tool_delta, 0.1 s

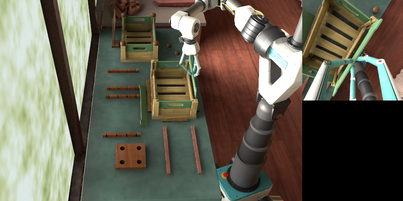R 240 1165 1374, 14 99 1, 99 -14 4, 17, tips 0 -5 198, 16 11 200, -17 11 200. Base. Camera 1328, 2 71 71, 100 -2 0

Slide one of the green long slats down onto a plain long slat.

R500499501502500500497t500502498i500498500m500499500 B500500500
